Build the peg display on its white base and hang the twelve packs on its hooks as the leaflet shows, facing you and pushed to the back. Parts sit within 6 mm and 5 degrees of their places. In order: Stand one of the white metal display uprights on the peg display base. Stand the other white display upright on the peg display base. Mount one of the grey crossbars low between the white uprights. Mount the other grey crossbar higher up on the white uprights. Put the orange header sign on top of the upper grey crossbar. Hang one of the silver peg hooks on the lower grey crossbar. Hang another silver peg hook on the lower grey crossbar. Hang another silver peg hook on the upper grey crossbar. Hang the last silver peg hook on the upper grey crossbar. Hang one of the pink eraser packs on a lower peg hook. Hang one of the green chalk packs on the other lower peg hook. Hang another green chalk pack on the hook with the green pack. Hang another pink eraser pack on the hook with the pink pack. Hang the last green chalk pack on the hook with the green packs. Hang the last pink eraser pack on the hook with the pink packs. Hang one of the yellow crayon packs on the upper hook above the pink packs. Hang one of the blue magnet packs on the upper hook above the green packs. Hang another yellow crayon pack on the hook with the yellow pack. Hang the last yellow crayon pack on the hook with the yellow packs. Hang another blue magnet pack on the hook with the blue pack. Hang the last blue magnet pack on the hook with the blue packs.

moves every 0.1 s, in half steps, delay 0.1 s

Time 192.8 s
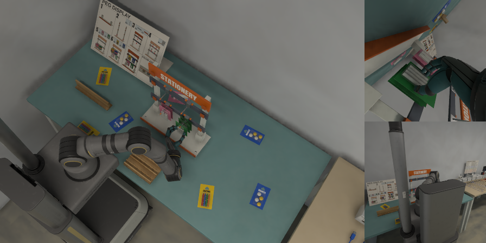C564 R511894428559506580419501559035t513515604i520563605m506563605e471818383

hold
R500502500t500509499i499495500m500496499
Rt500503500i500498500m500498500
Rt500499500i500501500m500501500
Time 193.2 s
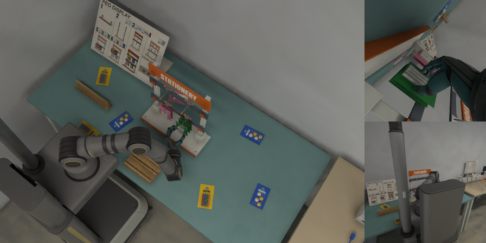C564 R511894428559506580420501559035t513515605i520563606m506563605e472818383

R499500498t500499500
R489496486t500499500i500502500m500502500
R478490466497498499500t500498500i500503500m500503500
R473476441485488491500t500497500i500504500m500504500
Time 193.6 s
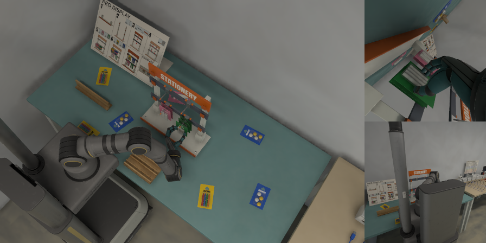C564 R510894427559506580420501559039t513513605i520565605m506565605e472818383

R476460420470474484500e481442503
R489440407451458472500
R501424402436446468500
R513408403428438463500
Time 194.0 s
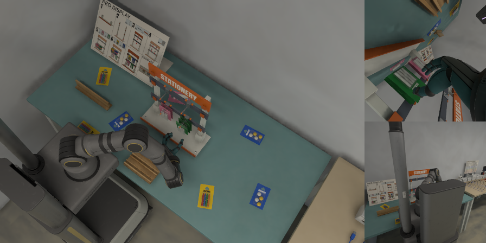C564 R507890417551512585414514550045t513510605i520568605m506568605e469810383

R521394408423434462500
R525384417423432462500
R526378426423432462500m499500500
R521370436426430463500
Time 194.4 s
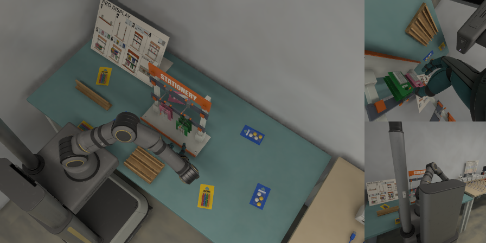C564 R509874401523543587411546501046t513510605i520568605m506568605e461797387

R517364446426430463500
R511356455426430463500
R502350463424432461500
R490340470426432460500
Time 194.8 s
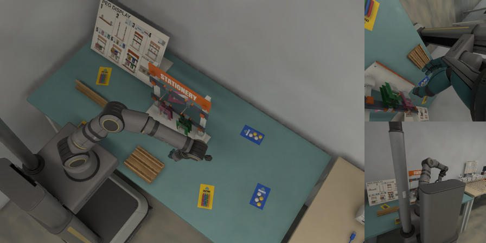C564 R510854391505572569431553450046t513510605i520568605m505568605e452787392

R479334475428434459500
R464330478431438459500
R451334477437444462500
R445346474447454466500
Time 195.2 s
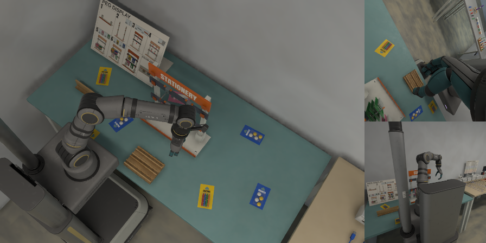C564 R507829386505592538466537414046t513510605i520568605m505568605e435777394

R443364471455464472500
R453386471466474477500
R464406474473480484500
R477430479482488490500
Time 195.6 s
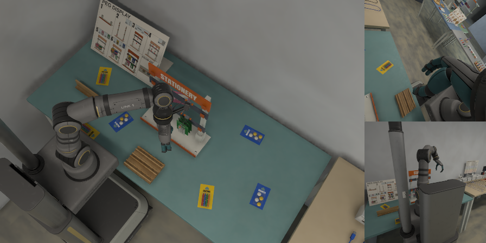C564 R498808380514597517489519402046t513510605i520568605m505568605e418770382

R487452484488494493500
R495472492
hold
hold
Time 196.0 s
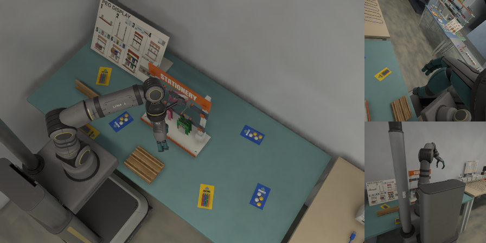C564 R496800378518598512493513401046t513510605i520568605m505568605e414769376

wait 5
R503500501
hold
hold
hold
R501500502 B501500500
B508502500
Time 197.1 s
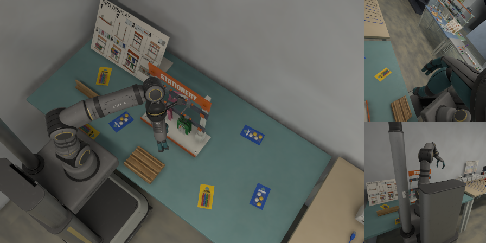C564 R496800378518598512493513401046t513510605i520568605m505568605e414769376

B521507500
B536512501
R505502511498498501500 B549516501
B557518502
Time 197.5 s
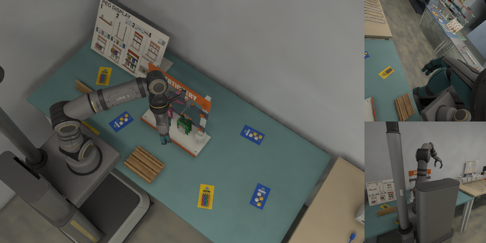C564 R499800387518598512493513401046t513510605i520568605m505568605e416769384

B559518501
B556517501
B548515501
B536512501
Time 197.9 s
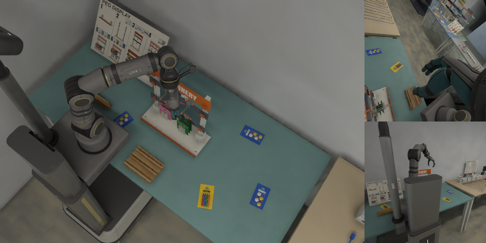C564 R507800411517598511494513401046t513510605i520568605m505568605e424769406

B521507501
hold
hold
hold
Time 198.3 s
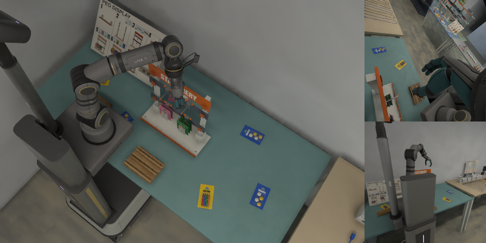C564 R510800419517598511495512401046t513510605i520568605m505568605e428769416

hold
hold
hold
hold
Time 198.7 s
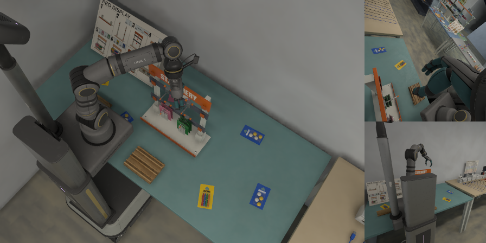C564 R510800418517598512495513401046t513510605i520568605m505568605e427769416

R504512514t500499500i500501500m500501500
R508524531502500499500
R519530564504500495500
R532524594506500491500
R546512623510500489500
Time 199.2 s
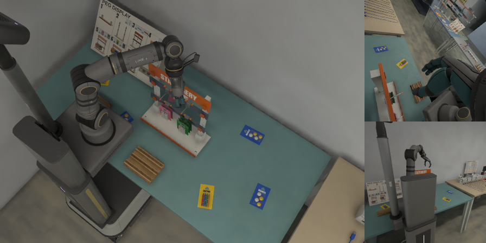C564 R510802422518598512495513401047t513509605i520569605m505569605e428769418

R553508642510500489500
R553518649511504491500
R550538648508506495500
R541566642506510498500
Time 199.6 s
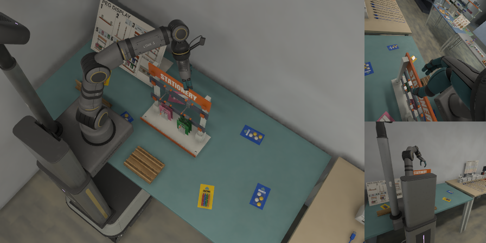C564 R519805445524596517495519402047t513509605i520569605m505569605e435771431

R533590633506514501500
R523612618502516503500
R516626606500516504500
R507636593498516504500
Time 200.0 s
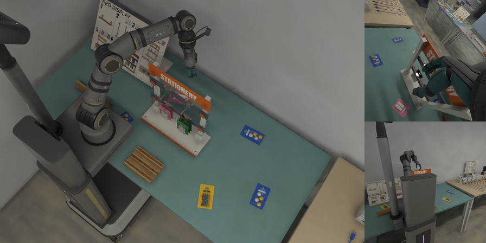C564 R524819466525595517487521403047t513509605i520569605m505569605e444779446

R502644582496514505500
R496650571493514504500
R492654562493512504500
R488656555491510504500
